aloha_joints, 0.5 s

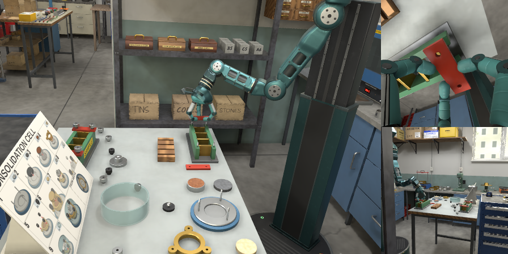R joints 59 19 90 32 -82 131, 361 -348 935, 1 1 -100, -99 11 -1, 35, tips 0 -24 136, 26 15 136, -20 12 135. Torso joints 794. Base. Camera 1350 610 1538, -63 -65 -42, -74 67 7
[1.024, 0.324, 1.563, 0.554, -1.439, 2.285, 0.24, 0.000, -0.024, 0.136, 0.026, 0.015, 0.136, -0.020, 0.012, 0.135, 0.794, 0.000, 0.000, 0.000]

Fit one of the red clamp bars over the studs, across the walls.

[1.027, 0.316, 1.520, 0.561, -1.395, 2.254, 0.14, 0.000, -0.018, 0.132, 0.012, 0.007, 0.130, -0.011, 0.006, 0.130, 0.795, 0.000, 0.000, 0.000]
